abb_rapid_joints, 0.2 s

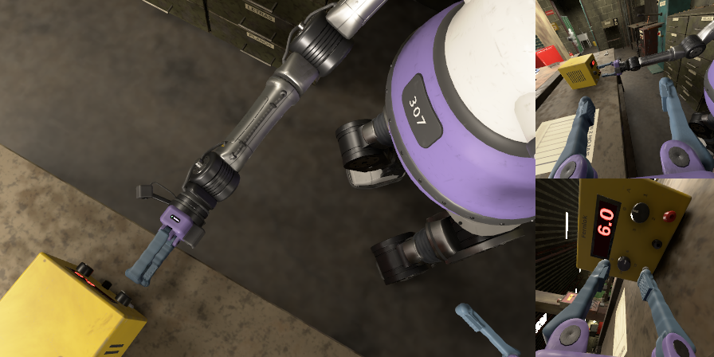R joints 40 -8 -43 52 -17 3 -53, 686 126 78, 77 64 0, 1 -2 -100, 45. L joints -28 20 61 135 118 -85 132, 279 358 224, 64 -75 -18, -76 -65 4, 100. Torso joints 212. Camera 514 283 967, -8 -28 -96, -96 26 1
T_ROB_R: MoveAbsJ [40.2,-8.0,-43.2,51.7,-16.6,2.9,-53.3], vmax, fine, tool0;
T_ROB_R: g_MoveTo 45.2;
T_ROB_L: MoveAbsJ [-28.1,20.1,61.1,134.9,117.9,-84.8,132.3], vmax, fine, tool0;
T_ROB_L: g_MoveTo 100.0;
Set_torso [211.8];

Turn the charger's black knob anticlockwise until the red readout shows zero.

T_ROB_R: MoveAbsJ [41.3,-9.1,-43.0,49.3,-15.0,3.6,-52.1], vmax, fine, tool0;
T_ROB_L: MoveAbsJ [-28.1,20.2,61.1,134.9,117.9,-84.8,132.3], vmax, fine, tool0;
